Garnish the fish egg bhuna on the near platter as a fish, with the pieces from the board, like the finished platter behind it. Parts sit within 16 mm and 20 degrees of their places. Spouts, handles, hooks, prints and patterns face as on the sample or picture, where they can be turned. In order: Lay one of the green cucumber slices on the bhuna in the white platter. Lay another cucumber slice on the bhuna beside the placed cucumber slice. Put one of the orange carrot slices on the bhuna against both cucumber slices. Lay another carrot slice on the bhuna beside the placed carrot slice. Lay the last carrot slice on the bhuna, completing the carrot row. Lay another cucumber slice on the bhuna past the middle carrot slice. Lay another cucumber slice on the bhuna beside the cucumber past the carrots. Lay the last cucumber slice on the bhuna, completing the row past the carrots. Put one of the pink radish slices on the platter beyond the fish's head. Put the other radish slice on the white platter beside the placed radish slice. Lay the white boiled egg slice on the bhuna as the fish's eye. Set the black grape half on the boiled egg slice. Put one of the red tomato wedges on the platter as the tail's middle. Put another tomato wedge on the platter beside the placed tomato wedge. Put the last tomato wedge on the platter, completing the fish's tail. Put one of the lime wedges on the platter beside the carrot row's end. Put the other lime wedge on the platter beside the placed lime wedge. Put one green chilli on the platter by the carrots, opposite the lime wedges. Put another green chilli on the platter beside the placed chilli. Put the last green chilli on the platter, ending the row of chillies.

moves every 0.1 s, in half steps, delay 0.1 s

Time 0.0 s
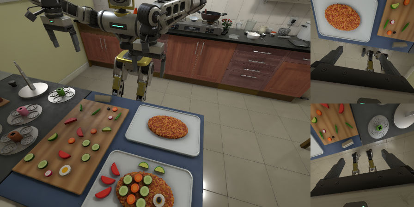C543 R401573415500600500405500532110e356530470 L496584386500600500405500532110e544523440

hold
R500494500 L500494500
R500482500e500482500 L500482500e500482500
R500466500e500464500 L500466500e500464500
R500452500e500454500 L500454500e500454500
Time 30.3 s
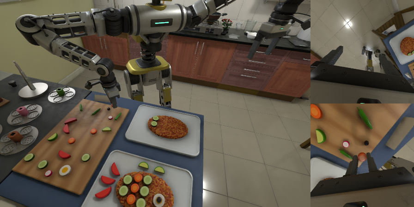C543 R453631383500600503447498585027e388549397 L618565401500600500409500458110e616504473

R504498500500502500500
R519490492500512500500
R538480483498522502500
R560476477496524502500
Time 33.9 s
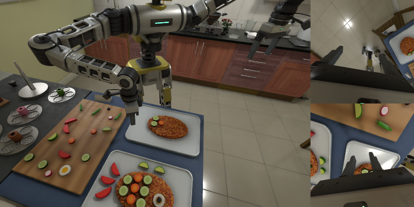C543 R477625353500600500471500596041e409555372 L618566401500600500409500458110e616504473

R393502483500470500500
R395504482498470502500
R401508484500468502500
R410514485500468500500
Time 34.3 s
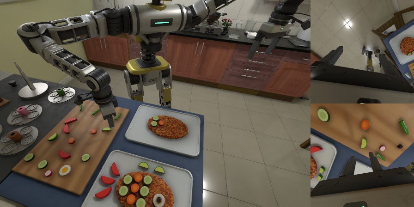C543 R454625350500600500450500586041e395551386 L618565401500600500409500458110e616504473

R428520489500470500500
R447522492500470502500
R469520496500478502500
R488516497500486500500
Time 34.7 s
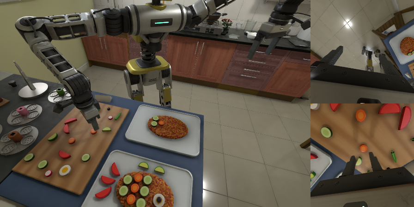C543 R438629347500600500431500573041e389549394 L618565401500600500409500458110e616504473

R496510498
hold
hold
hold
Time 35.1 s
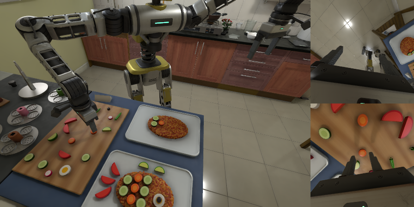C543 R436631347500600500427500568041e389549394 L618565401500600500409500458110e616504473

R502522500
R500544500
R500540500
R500524500
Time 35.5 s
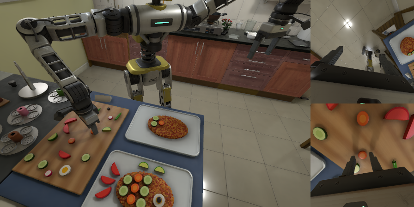C543 R436637347500600501427499568041e390550393 L618566401500600500409500458110e616504473

hold
R500504500
hold
R500500500500500500483
hold
